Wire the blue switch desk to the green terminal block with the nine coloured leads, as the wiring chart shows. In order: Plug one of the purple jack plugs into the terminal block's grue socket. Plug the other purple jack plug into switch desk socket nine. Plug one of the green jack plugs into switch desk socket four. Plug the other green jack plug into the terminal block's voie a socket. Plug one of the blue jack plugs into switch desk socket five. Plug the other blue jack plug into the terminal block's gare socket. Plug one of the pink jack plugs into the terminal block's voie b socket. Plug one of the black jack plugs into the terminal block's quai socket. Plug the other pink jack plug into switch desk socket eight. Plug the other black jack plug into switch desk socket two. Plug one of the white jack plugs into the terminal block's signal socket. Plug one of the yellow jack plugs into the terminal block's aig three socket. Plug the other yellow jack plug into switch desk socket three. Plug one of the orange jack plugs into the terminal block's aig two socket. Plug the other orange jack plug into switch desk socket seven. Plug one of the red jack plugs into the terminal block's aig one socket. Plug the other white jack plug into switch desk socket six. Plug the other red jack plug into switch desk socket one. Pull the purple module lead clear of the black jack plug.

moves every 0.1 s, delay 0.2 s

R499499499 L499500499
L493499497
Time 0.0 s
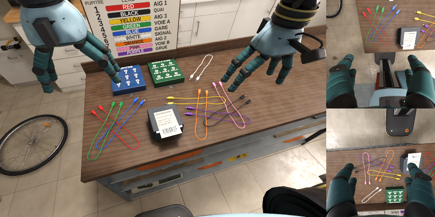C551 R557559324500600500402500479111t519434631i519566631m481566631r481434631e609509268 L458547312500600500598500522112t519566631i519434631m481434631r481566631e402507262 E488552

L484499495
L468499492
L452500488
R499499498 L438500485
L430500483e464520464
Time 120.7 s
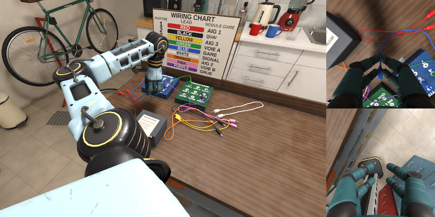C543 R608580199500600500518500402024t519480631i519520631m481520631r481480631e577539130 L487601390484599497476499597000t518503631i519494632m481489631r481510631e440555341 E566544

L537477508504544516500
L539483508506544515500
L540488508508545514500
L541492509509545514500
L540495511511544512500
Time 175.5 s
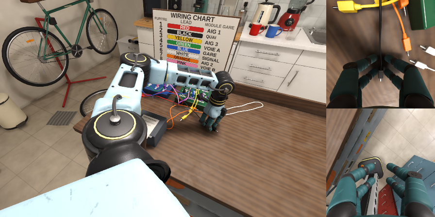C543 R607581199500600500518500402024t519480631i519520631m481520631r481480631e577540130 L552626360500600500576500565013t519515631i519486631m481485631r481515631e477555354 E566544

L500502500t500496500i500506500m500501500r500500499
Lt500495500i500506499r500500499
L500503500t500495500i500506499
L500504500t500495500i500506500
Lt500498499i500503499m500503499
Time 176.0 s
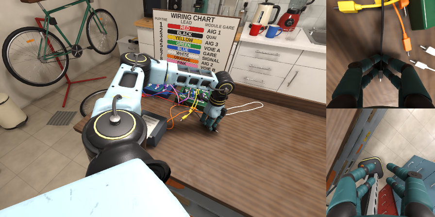C543 R607581199500600500518500402024t519480631i519520631m481520631r481480631e577540130 L552626360500600500576500565000t519509631i519493632m481487632r481514631e478555354 E566544

Lt500489494i500517491m500517492r500484493
L500504500499501499500t500479488i500530481m500530483r500471485
Lt500474484i500537473m500536476r500464477
L500501501499500498500
L499497501
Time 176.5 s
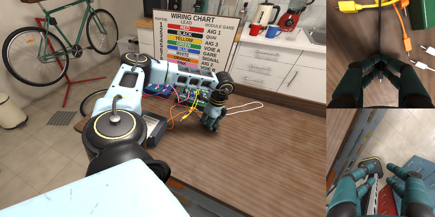C543 R608581199500600500518500402024t519480631i519520631m481520631r481480631e577540131 L552626360499600500576500565000t519508631i519493631m481489631r481512630e478555354 E566544

L499486501500500499500
L497471502501501501500
L491453507504505503500
L484441513506510504500
L475438523508515506500
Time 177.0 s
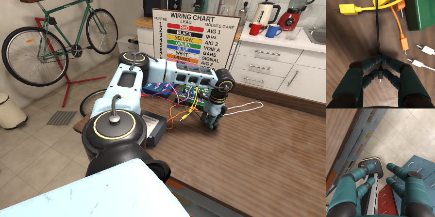C543 R607581199500600500518500402024t519480631i519520631m481520631r481480631e577540130 L552622360500600500577500564000t519506630i519496631m481490631r481511630e476554353 E566544

L466441532510519507500
L458450540512522508500
L453459544514524507500t499477486
L449468546516526507500
L448475547518528506500
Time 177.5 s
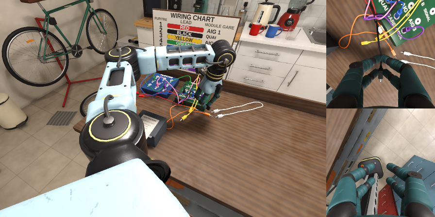C543 R607581199500600500518500402024t519480631i519520631m481520631r481480631e577540130 L541599371495599512589499546000t519506630i519496631m481490630r481511630e468550353 E566544

L448482548519529505500
Re501500501 L449486549520529504500e451507478
L451491551520529502500
L454494554520530500500
L461497559520530498500
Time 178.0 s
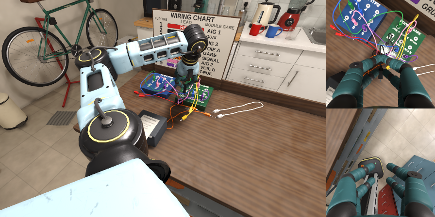C543 R607581199500600500518500402024t519480631i519520631m481520631r481480631e577540130 L523589389497594535599498512000t519506630i519496631m481490630r481511630e450550347 E566544

L470499563519529497500
L483500568519528495500e489505491
Re500497500 L495501571518527493500e503506504
L507504572517526492500e518506513
L513508571515524492500
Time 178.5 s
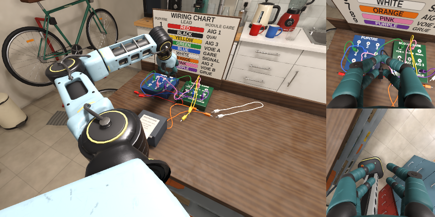C543 R608581199500600500518500402024t519480631i519520631m481520631r481480631e577540130 L507587417522580556594499465000t519506630i519496631m481490630r481511630e437552338 E566544

L508518566514521492500
L499527558512517492500
L488533542510511494500
L483535527508506496500
L484531514
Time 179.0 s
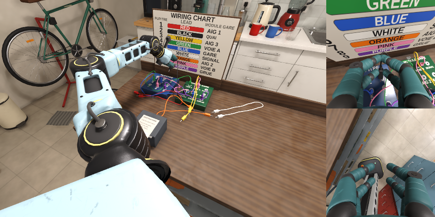C543 R608581199500600500518500402024t519480631i519520631m481520631r481480631e577540130 L512594445550566556576498435000t519505630i519496631m481490630r481511630e449554346 E566544

L490525506503500500500
L495516502
L498509500
hold
hold
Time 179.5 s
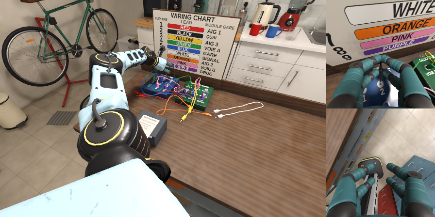C543 R608581199500600500518500402024t519480631i519520631m481520631r481480631e577540130 L507607453556560557572500431000t518505630i519496630m481490631r481511630e457554349 E566544

hold
hold
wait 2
L500498498
hold
L500498498
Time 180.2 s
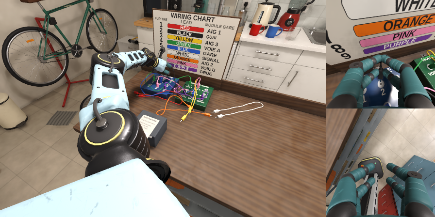C543 R607581199500600500518500402024t519480631i519520631m481520631r481480631e577540130 L507608453555560558572500431000t518505630i519496630m481490631r481511630e457554350 E566544

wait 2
L499500498
L499501497
L498502496
L498502496
L498502497
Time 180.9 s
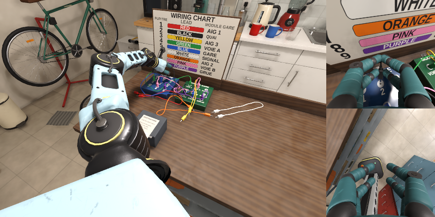C543 R607581199500600500518500402024t519480631i519520631m481520631r481480631e577540130 L507608452555560558572500431000t518505630i519496630m481490630r481511630e457554349 E566544

L498503497
L497502497
L496502496
L495500494
L494499492
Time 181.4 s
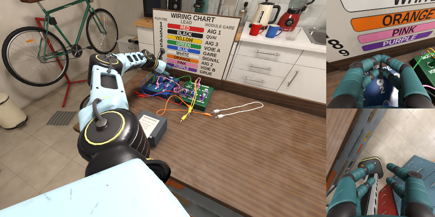C543 R608581199500600500518500402024t519480631i519520631m481520631r481480631e577540130 L507609452555560558572500431000t518505630i519496630m481490630r481511630e456554349 E566544

L492498491500500500500
L490499491
L491501491
L493502491
L496504494
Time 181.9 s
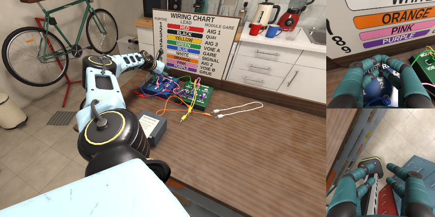C543 R607581199500600500518500402024t519480631i519520631m481520631r481480631e577540130 L504609449555560558572500431000t518505630i519496630m481490631r481511630e451555347 E566544

L498505497
hold
hold
L499502499
hold
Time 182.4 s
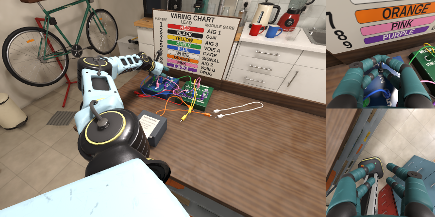C543 R608581199500600500518500402024t519480631i519520631m481520631r481480631e577540130 L503610448555560558572500431000t518505630i519496630m481490631r481511630e449555346 E566544

hold
hold
L500504499
L500507499
L500509500500500500500
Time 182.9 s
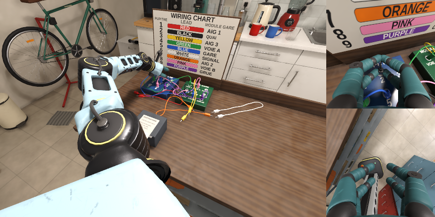C543 R608581199500600500519500402024t519480631i519520631m481520631r481480631e577540130 L503610448555560558572500431000t518505630i519496630m481490631r481511630e449555346 E566544

L500510501
L501511501
L502511502
L502509502
L502510502
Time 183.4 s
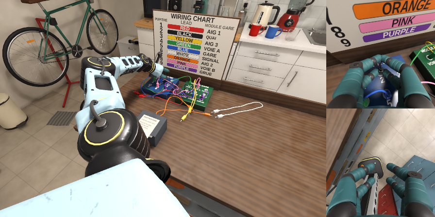C543 R608581199500600500518500402024t519480631i519520631m481520631r481480631e577540131 L503612449555559558572500431000t518505630i519496630m481490631r481511630e451555348 E566544

hold
hold
hold
hold
L501505500i500533475r500467478
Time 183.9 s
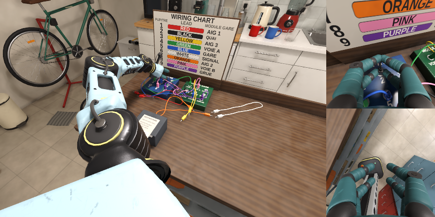C543 R608581199500600500518500402024t519480631i519520631m481520631r481480631e577540132 L503613450555559558573500431000t518505630i519496630m481490631r481511630e453555350 E566544

L500501499t500486492i500523484m500526485r500475486
L500499499t500502498i500502496m500507495r500494496
L499498497t500513501i500486500m500492500r500508500
L495493492t500515501i500484501m500490500r500510501
L489485484t500512502m500490501r500510502
L486471471499501500500t500505501m500492501r500505501
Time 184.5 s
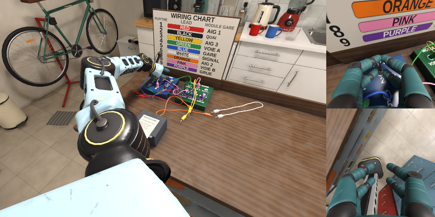C543 R608581199500600500519500402024t519480631i519520631m481520631r481480631e577540130 L503612448555560558572500431000t518510629i519493629m481487630r481513630e451555347 E566544

L490459459497502502500r500501500e459486473
L511458452494505506500t500499500
L535465449491508510500m500501500
L555478451488511514500
L565488453486513517500m500503500
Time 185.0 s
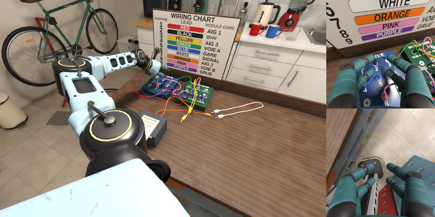C543 R608581199500600500518500402024t519480631i519520631m481520631r481480631e577540130 L500604438555562556571499430025t518521631i519480631m481477631r481521631e437551338 E566544

L569495455484514519500
L570498455484515521500m500502500
L570500454484515522500
L570503454485515523500
L570506454487515524500
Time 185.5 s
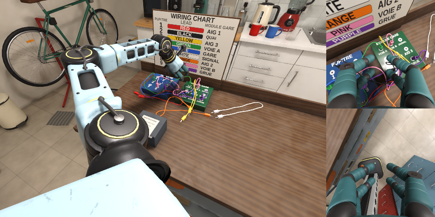C543 R608581199500600500519500402024t519480631i519520631m481520631r481480631e577540130 L526597416544584531557500418024t518520631i519480631m481479631r481520631e447548345 E566544

L571509453489515523500
L569515453491514522500
L566521454492512520500
L555529460494510517500
L543534469496507512500
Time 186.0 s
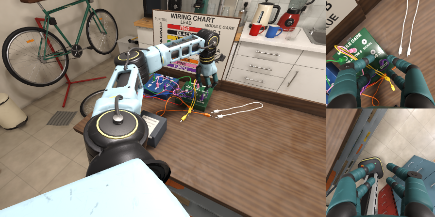C543 R607581199500600500519500402024t519480631i519520631m481520631r481480631e577540130 L555600397518598507538500407024t518520631i519480631m481480631r481520631e480554354 E566544

L526534480499505507500
L513530489500502503500
L504520495
L501511498
L500504499500500500500
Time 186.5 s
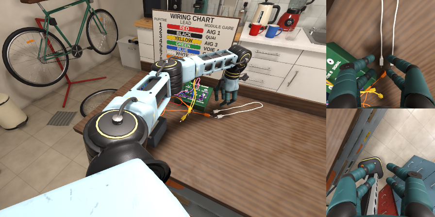C543 R607582199500600500519500402024t519480631i519520631m481520631r481480631e576540130 L571614385500600500528500404024t518520631i519480631m481480631r481520631e503558350 E566544

hold
hold
hold
hold
hold
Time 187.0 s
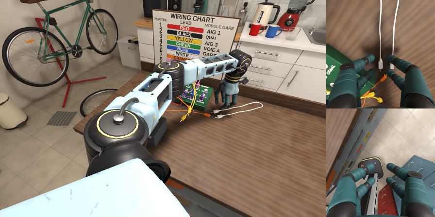C543 R607581199500600500518500402024t519480631i519520631m481520631r481480631e576540130 L572617385500600500528500404024t518520631i519480631m481480631r481520631e504560349 E566544

hold
L498500500
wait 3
L498507499
L498514499
L498519500
L499519500
